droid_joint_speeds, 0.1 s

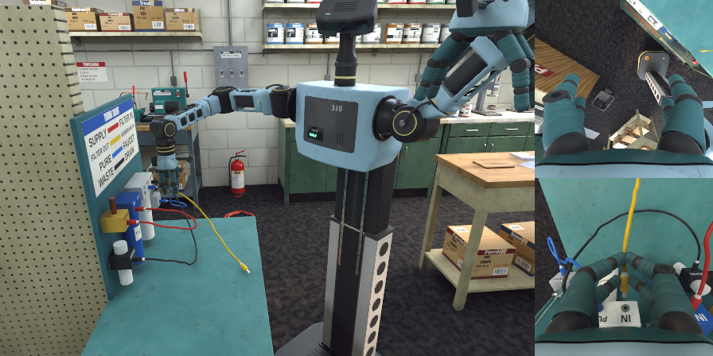R joints 79 82 -90 98 88 -79 -38, 430 -444 250, -1 1 -100, 59 81 0, 0, tips 19 -2 130, 19 7 132, -19 12 131, -19 -11 130. L joints 8 140 5 79 -42 109 -94, 350 449 659, 0 0 -100, 0 -100 0, 112, tips 19 66 131, 19 -66 131, -19 -66 131, -19 66 131. Torso joints 858. Base. Camera 896 636 724, -61 -71 -36, -76 65 0

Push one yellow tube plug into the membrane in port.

[0.04, -0.04, -0.06, -0.07, 0.01, 0.02, -0.06, 1.00, 0.000, 0.000, 0.000, 0.000, 0.000, 0.000, 0.000, 0.000, 0.000, 0.000, 0.000, 0.000, 0.00, 0.00, 0.00, 0.00, 0.00, 0.00, 0.00, 0.00, 0.000, 0.000, 0.000, 0.000, 0.000, 0.000, 0.000, 0.000, 0.000, 0.000, 0.000, 0.000, 0.000, 0.000, 0.000, 0.00]
